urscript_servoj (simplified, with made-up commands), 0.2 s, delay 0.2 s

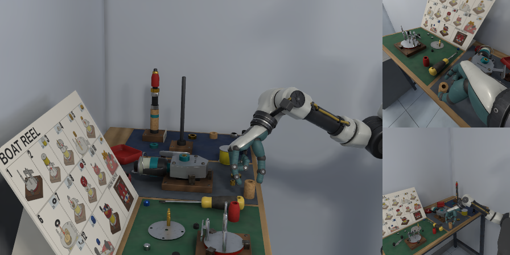R joints 17 8 103 30 -78 12, 530 -173 851, -2 45 -89, 100 4 0, 25, tips 15 19 125, 15 74 126, 6 44 75, -10 40 66, -22 39 59. Torso joints 346. Base. Camera 953 853 1334, -24 -92 -31, -97 24 4
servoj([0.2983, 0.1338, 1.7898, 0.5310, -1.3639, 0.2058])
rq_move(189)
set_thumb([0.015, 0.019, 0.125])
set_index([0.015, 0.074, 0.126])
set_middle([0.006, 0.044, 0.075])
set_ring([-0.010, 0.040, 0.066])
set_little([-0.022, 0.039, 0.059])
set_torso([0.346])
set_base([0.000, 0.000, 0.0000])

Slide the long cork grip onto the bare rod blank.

servoj([0.2870, 0.1300, 1.7618, 0.5304, -1.3285, 0.1864])
rq_move(228)
set_thumb([0.015, 0.028, 0.125])
set_index([0.016, 0.062, 0.126])
set_middle([0.005, 0.044, 0.074])
set_little([-0.022, 0.040, 0.059])
set_base([0.000, 0.000, 0.0001])
